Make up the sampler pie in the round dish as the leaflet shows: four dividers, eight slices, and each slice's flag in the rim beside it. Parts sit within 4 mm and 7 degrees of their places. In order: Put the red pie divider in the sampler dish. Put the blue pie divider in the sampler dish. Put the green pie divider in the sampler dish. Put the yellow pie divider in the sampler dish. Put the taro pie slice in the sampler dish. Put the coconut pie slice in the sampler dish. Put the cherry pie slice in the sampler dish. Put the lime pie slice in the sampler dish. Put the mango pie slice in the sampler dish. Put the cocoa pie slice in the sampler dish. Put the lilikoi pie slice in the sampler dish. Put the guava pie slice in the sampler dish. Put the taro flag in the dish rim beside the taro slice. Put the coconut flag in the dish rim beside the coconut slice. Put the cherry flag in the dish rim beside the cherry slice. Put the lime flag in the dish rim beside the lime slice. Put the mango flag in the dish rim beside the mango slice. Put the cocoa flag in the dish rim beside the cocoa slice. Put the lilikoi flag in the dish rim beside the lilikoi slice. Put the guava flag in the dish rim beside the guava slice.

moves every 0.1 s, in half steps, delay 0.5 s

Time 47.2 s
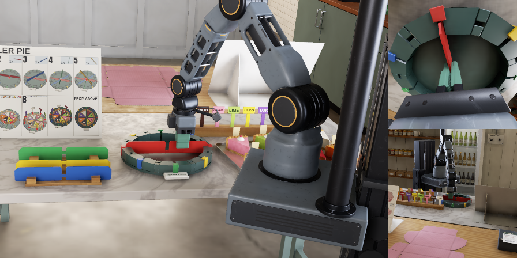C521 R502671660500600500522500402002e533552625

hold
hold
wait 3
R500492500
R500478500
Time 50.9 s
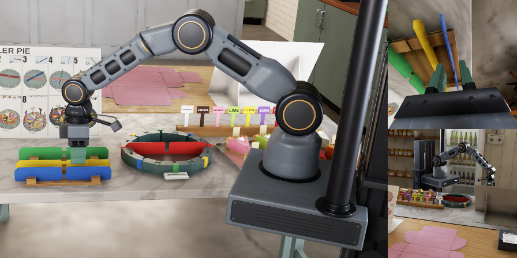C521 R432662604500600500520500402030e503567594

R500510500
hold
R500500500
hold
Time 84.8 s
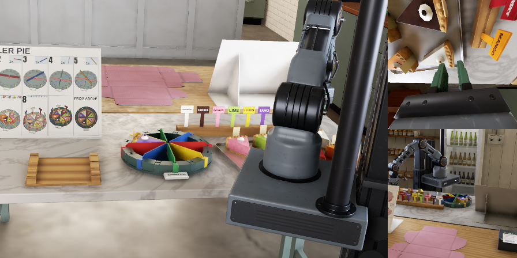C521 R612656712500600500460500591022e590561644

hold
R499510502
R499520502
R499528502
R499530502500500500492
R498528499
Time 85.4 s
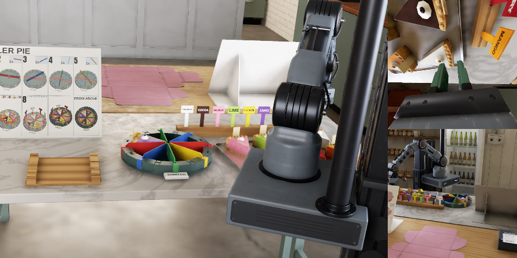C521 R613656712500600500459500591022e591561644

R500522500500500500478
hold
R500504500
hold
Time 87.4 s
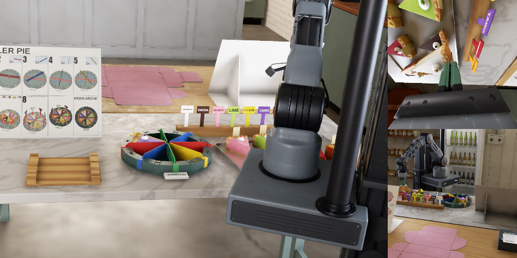C521 R592643708500600501457499590001e578549636

R368498470500494500500
R371500470499494502500
R370500471499494502500
R370500471
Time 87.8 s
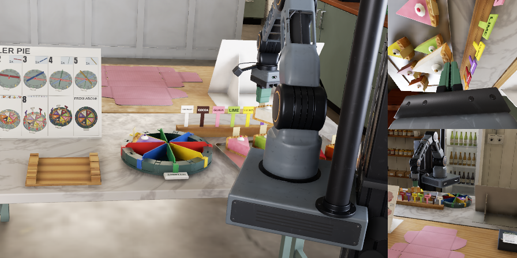C521 R565643701500600500453500588001e567545631

R373500471500496500500
R371500470500494500500
R368500470499494502500
R375504472499494502500
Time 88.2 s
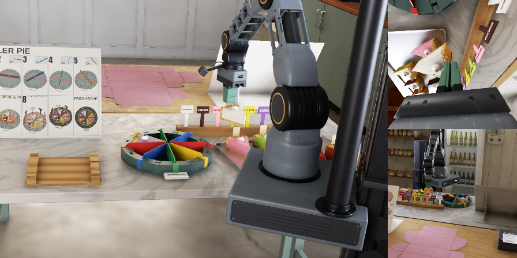C521 R534643694500600500449500586001e556544629

R379510472
R398528476500496500500
R423544482500496500500
R453540491
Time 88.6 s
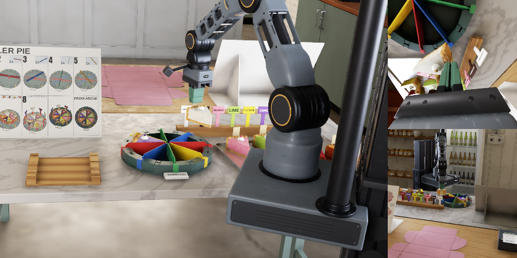C521 R506643687501600500446500584001e543547627

R476526496
hold
R500504500
hold
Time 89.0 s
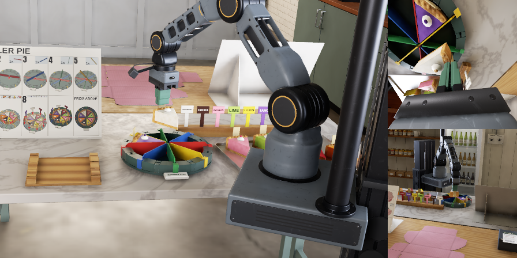C521 R481645681500600500443500582001e531555627

hold
hold
R499502502
R499506502
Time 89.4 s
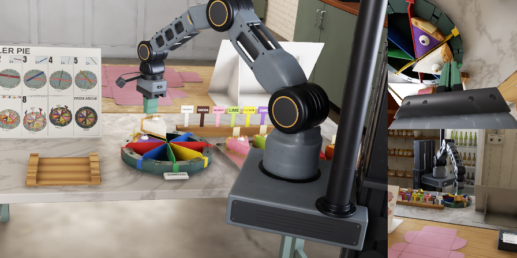C521 R475651680501600500442500582001e526560628

R500512500
R502518501
R502528501
R500534500
R499532497
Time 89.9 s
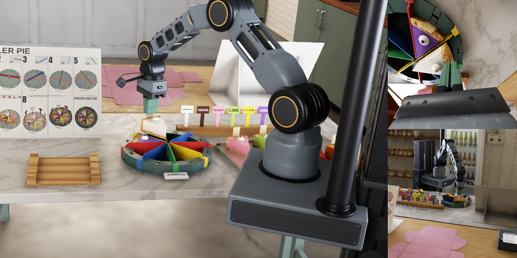C521 R475652680500600500442500582001e526560629

R502528497
R501522498
R501516498500500500515
hold
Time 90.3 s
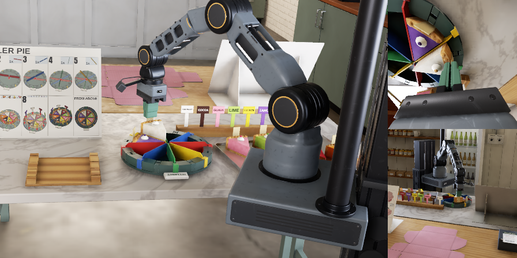C521 R475656680500600500442500582001e525562630

R501504498
hold
hold
hold
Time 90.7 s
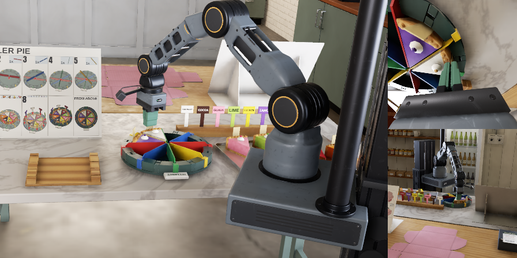C521 R475662680500600500442500582001e524565631

R500496500
R500484500
R500470500
R502460501
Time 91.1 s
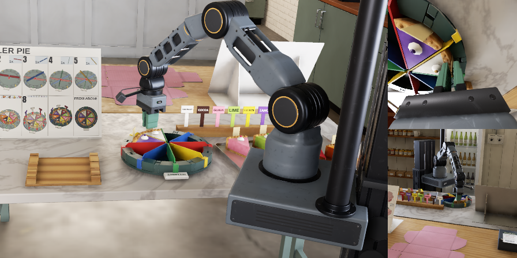C521 R475663680500600500442500582009e524565631

R509460501
R532474499500502500500
R557490497500504500506
R587498495500504500500
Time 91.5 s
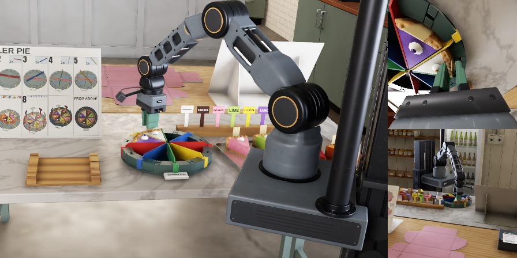C521 R475663680500600500442500582016e524565631

R610500497500506500500
R623500495500506500500
R626500495498506499500
R627498493498506499500
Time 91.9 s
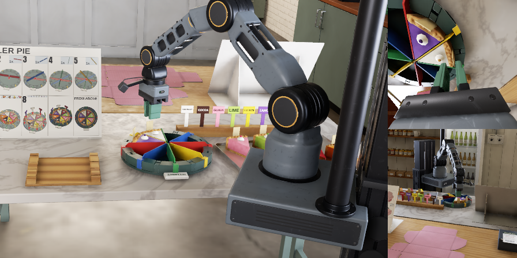C521 R476655680500600500443500582016e527560629

R629498494500508500500
R629500494501508498500
R626500495501506498500
R626500495498506499500
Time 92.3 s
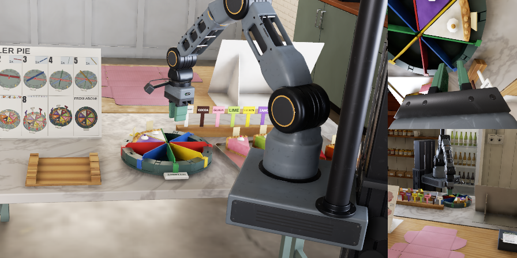C521 R500655679500600500446500584022e538550627

R626500495498506499500
R628500496501506498500
R629500494501506498500
R629500494498508499500
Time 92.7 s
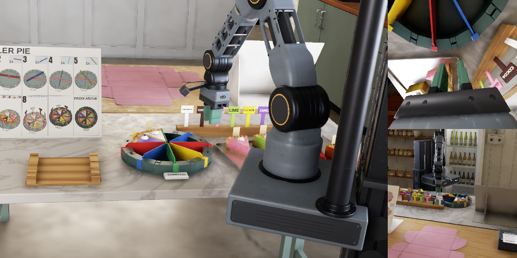C521 R527655677500600500451500587022e551543625

R628500496498508499500
R628500496501506498500
R626500495501506498500
R611500495499506497500
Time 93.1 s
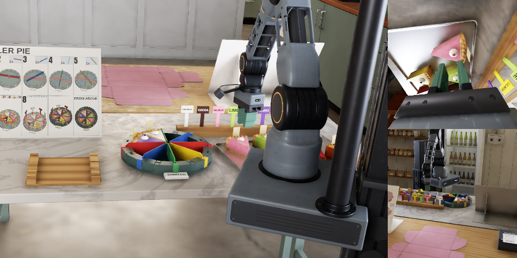C521 R554655676499600500455500589022e563540623

R593500497499504497500
R560506499
R531510501500502500500
R511506502
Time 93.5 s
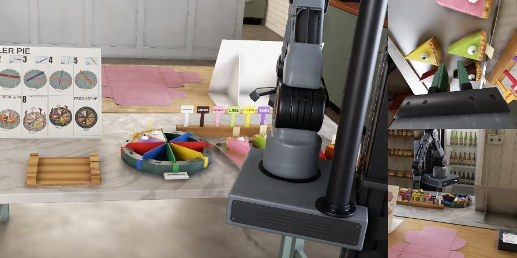C521 R581655675499600500459500591022e575539623

hold
hold
R500500500
hold
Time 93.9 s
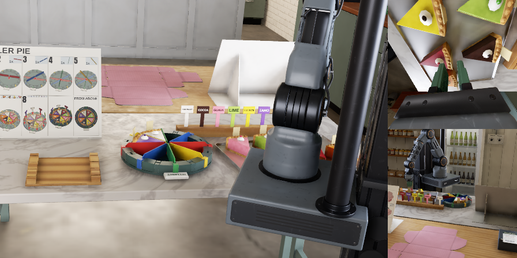C521 R599655673500600500462500593022e583540623

hold
R500510500
R500522500
R500530500
R500530500500500500492
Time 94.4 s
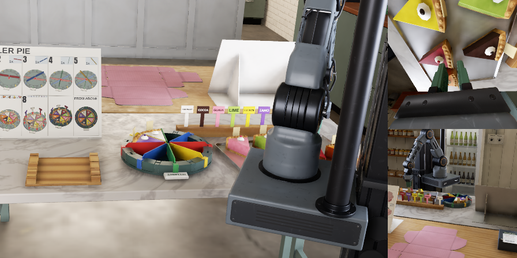C521 R601656674500600500463500593022e584541623

R500528500
R500522500500500500478
hold
R498502499
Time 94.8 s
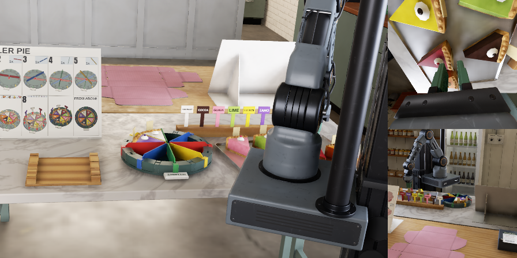C521 R602659674500600500463500593022e585542625

hold
R500498500
R500488500
R500470500
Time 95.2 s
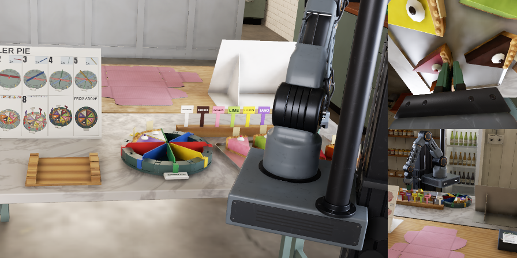C521 R602664674500600500463500593004e586545629

R500436500
R494410501
R479412503500504500500
R456432504500506500500
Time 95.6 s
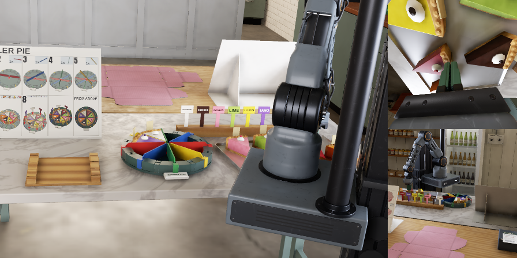C521 R601664674500600500463500593001e586545629

R422460508500512500500
R394482511500516500500
R380496514500518500500
R375500515499518502500
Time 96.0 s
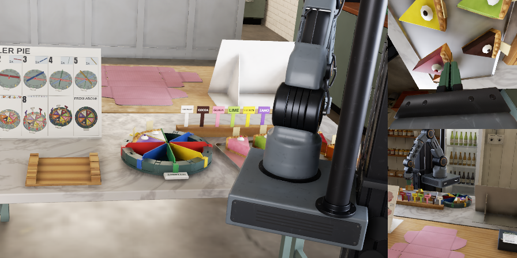C521 R601652674500600500463500593001e583539621

R374500512499518502500
R371500513500518500500
R371502513500518500500
R369502513499520502500
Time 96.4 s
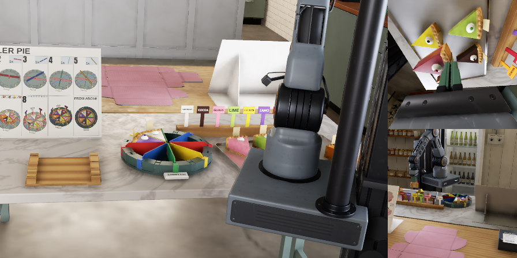C521 R583642676500600501472499596001e576535615

R371500513499520502500
R373500514500518500500
R373502514502518501500
R374502512501518503500
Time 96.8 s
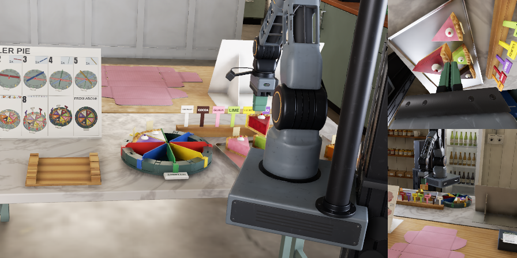C521 R556643678500600500485500599001e567536616

R374506512499518502500
R381512512499518502500
R401530511500514500500
R425544508502510501500
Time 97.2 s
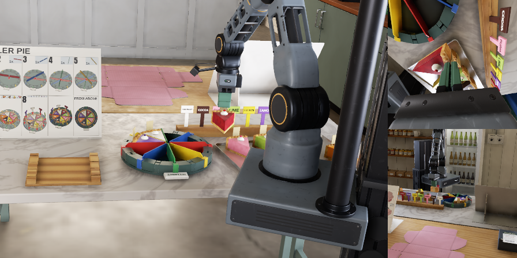C521 R529643681501600500499500600001e556539620

R455540503501506503500
R479526503499504502500
R493512503
hold
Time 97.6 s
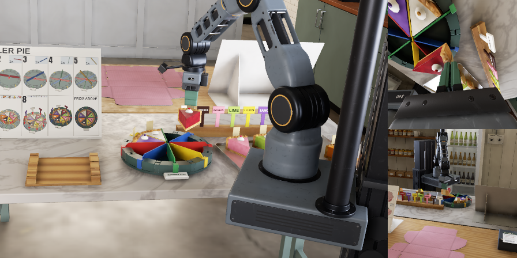C521 R503644684500600500512500599001e544546625

hold
hold
hold
R499502502
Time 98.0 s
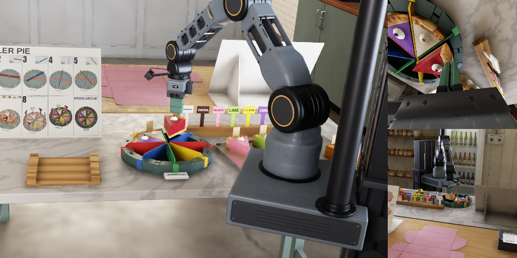C521 R495651684500600499517501599001e537553629

R499506502
R499512502
R500520500
R500528500
R501532498
R501532498
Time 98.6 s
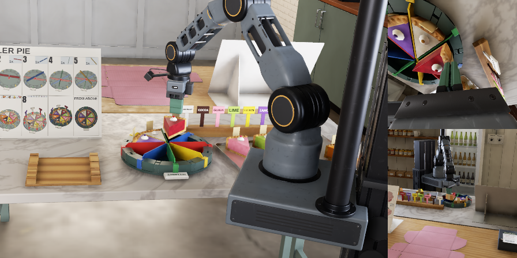C521 R495652685500600500517500599001e536553630

R499528497
R499522497
R499516497500500500515
hold
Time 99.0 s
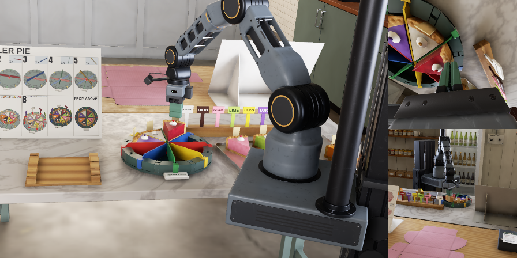C521 R495655685500600500517500599001e535556631

R500502500
hold
hold
hold
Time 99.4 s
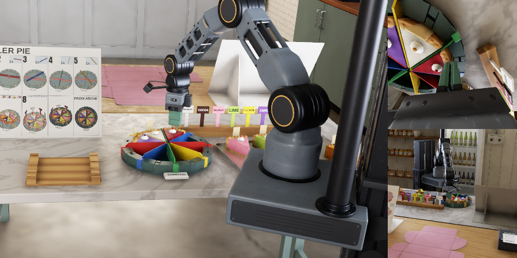C521 R495662685500600500517500599001e534558633

R500498500
R500486500
R500470500
R502460501
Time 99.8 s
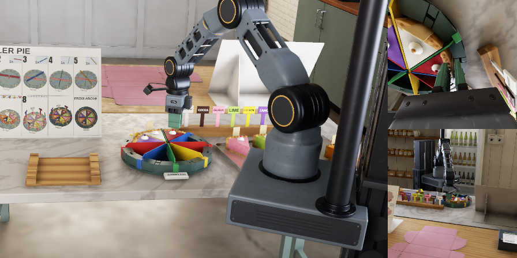C521 R495663684500600500517500599016e533559633

R509462501500498500500
R533476505500494500500
R559490508500488500506
R588498513500482500500
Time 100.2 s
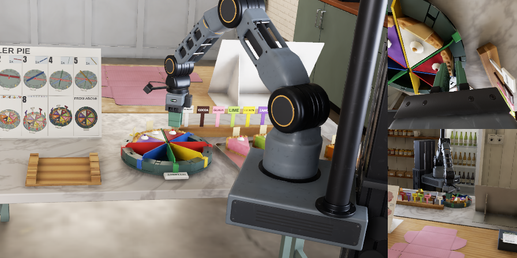C521 R495661684500600500517500599016e534558633

R610500515500478500500
R624500515498476499500
R629500516500474500500
R626500516501474498500
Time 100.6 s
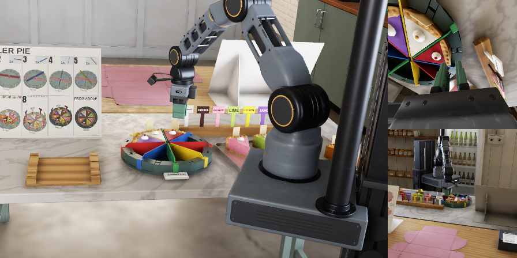C521 R500655685500600500514500599016e537554631

R629500516501474498500
R626500516501474498500
R626500516500476500500
R610500515498478499500
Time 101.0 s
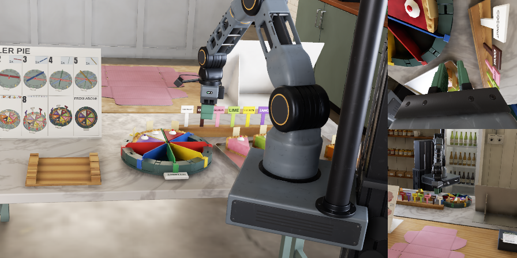C521 R520655688499600500500500600022e547549631

R589500511499482497500
R559504508501488498500
R530508506501494498500
R511508502
